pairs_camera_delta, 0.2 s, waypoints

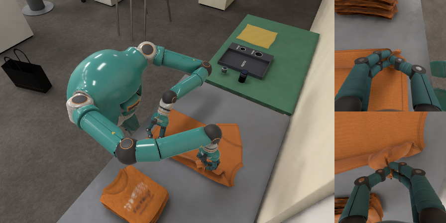R 177 233 955, 7 65 76, 80 41 -43, 0, tips 0 -6 143, 12 6 144, -12 7 145. L -75 143 1094, -37 90 23, -85 -42 32, 0, tips 0 5 142, 12 -7 145, -12 -5 144. Base. Camera 1000, 0 -63 -78

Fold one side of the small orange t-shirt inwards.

R: position x=-11 y=+10 z=-15 rotation rx=+0.5 ry=+0.1 rz=+1.9 thumb thumb_x=+0 thumb_y=+20 thumb_z=-12 index index_x=+0 index_y=-15 index_z=-8 middle middle_x=+0 middle_y=-17 middle_z=-8 | L: position x=-5 y=+4 z=-7 rotation rx=+4.0 ry=+2.0 rz=-1.6 thumb thumb_x=+0 thumb_y=-17 thumb_z=-10 index index_x=+0 index_y=+17 index_z=-8 middle middle_x=+0 middle_y=+13 middle_z=-7
